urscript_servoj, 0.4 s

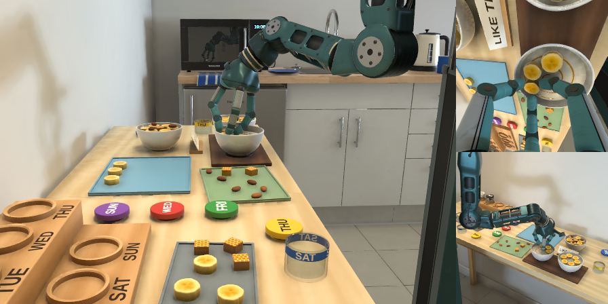R joints 35 -11 115 32 -65 156, 380 -98 899, 18 21 -96, -97 18 -14, 29, tips 0 -23 152, 20 11 152, -19 11 153. Torso joints 790. Base. Camera 104 850 1109, 27 -93 -26, -96 -28 0
servoj([0.6145, -0.1888, 1.9987, 0.5564, -1.1303, 2.7250])
rq_move(205)
set_thumb([0.000, -0.023, 0.152])
set_index([0.020, 0.011, 0.152])
set_middle([-0.019, 0.011, 0.153])
set_torso([0.790])
set_base([0.000, 0.000, 0.0000])

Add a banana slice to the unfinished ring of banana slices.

servoj([0.6099, -0.1843, 2.0431, 0.5419, -1.1698, 2.7573])
rq_move(192)
set_thumb([0.000, -0.026, 0.153])
set_index([0.023, 0.013, 0.153])
set_middle([-0.023, 0.013, 0.152])
set_base([0.000, 0.000, -0.0003])
